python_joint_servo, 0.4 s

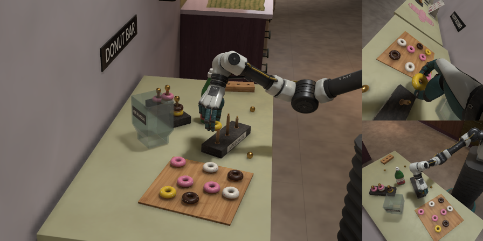R joints 41 36 76 65 -99 -53, 538 -398 141, 1 1 -100, 58 82 2, 47, tips 15 15 124, 24 77 126, 7 77 126, -9 41 63, -21 39 57. Torso joints 451. Base. Camera 930 1124 935, -16 -88 -45, -99 17 1
arm.servo_j([0.715, 0.634, 1.332, 1.132, -1.723, -0.917])
arm.gripper.move(0.047)
arm.move_thumb(0.015, 0.015, 0.124)
arm.move_index(0.024, 0.077, 0.126)
arm.move_middle(0.007, 0.077, 0.126)
arm.move_ring(-0.009, 0.041, 0.063)
arm.move_little(-0.021, 0.039, 0.057)
torso.move(0.451)
base.move(0.000, 0.000, 0.000)

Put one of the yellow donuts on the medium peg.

arm.servo_j([0.708, 0.722, 1.266, 1.157, -1.645, -0.889])
arm.gripper.move(0.043)
arm.move_thumb(0.014, 0.018, 0.123)
arm.move_index(0.024, 0.076, 0.126)
arm.move_middle(0.007, 0.075, 0.126)
arm.move_ring(-0.010, 0.041, 0.062)
arm.move_little(-0.021, 0.039, 0.056)
